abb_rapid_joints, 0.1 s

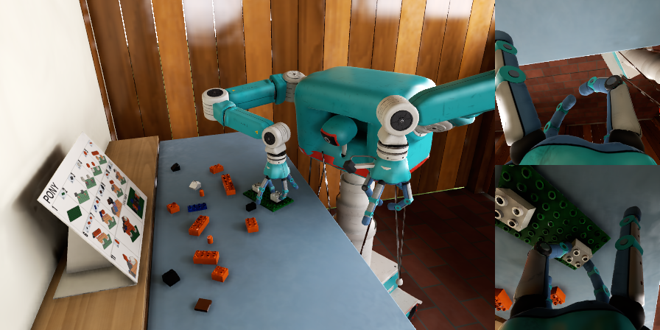R joints 86 38 -83 121 81 -81 17, 339 -80 34, 1 0 -100, 11 99 0, 25, tips 0 -19 122, 82 0 119, 0 19 122, -76 0 121. L joints 134 86 -123 119 -66 74 -36, 399 339 202, 1 0 -100, 15 -99 0, 12, tips 0 13 111, 96 0 109, 0 -13 111, -95 0 110. Torso joints 305. Base. Camera 1056 695 651, -55 -71 -43, -77 63 -5
T_ROB_R: MoveAbsJ [86.2,38.3,-83.0,121.2,81.2,-81.1,17.3], vmax, fine, tool0;
T_ROB_R: g_MoveTo 25.2;
T_ROB_R: Set_thumb [0.0,-19.3,122.2];
T_ROB_R: Set_index [82.3,0.0,119.3];
T_ROB_R: Set_middle [0.0,19.3,122.4];
T_ROB_R: Set_ring [-75.9,0.0,121.2];
T_ROB_L: MoveAbsJ [133.6,86.2,-123.3,118.8,-65.5,74.0,-36.2], vmax, fine, tool0;
T_ROB_L: g_MoveTo 11.9;
T_ROB_L: Set_thumb [0.0,12.6,111.1];
T_ROB_L: Set_index [95.8,0.0,108.7];
T_ROB_L: Set_middle [0.0,-12.8,111.3];
T_ROB_L: Set_ring [-94.9,0.0,109.7];
Set_torso [305.4];
Set_base [0.0,0.0,0.0];

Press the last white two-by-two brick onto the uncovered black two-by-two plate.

T_ROB_R: MoveAbsJ [85.6,37.8,-83.6,120.7,80.2,-80.6,17.3], vmax, fine, tool0;
T_ROB_R: g_MoveTo 10.6;
T_ROB_R: Set_thumb [0.0,3.4,108.6];
T_ROB_R: Set_index [83.8,0.0,118.7];
T_ROB_R: Set_middle [0.0,-11.9,101.8];
T_ROB_R: Set_ring [-76.0,0.0,121.1];
T_ROB_L: MoveAbsJ [133.6,86.1,-123.3,118.7,-65.5,74.0,-36.2], vmax, fine, tool0;
T_ROB_L: g_MoveTo 11.7;
T_ROB_L: Set_index [96.6,0.0,109.0];
T_ROB_L: Set_middle [0.0,-12.6,111.4];
T_ROB_L: Set_ring [-96.9,0.0,107.8];
